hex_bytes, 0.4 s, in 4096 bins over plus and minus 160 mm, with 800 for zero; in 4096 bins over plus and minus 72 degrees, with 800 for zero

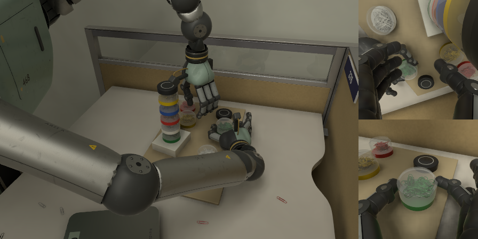R 125 570 743, -11 19 97, 99 -7 12, 51, tips 0 -36 144, 23 78 145, 0 32 146, -23 79 145. L 32 465 707, 0 100 0, -62 0 78, 47, tips 0 33 145, 23 -32 147, 0 -32 147, -23 -32 147. Base. Camera 609, -3 59 81, 100 5 0

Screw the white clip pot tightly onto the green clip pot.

800800800800800800B6B8008008008008008008008008008008008008E762A91B7FC7FF9A066980086F80180079280180078B801800792801800800800
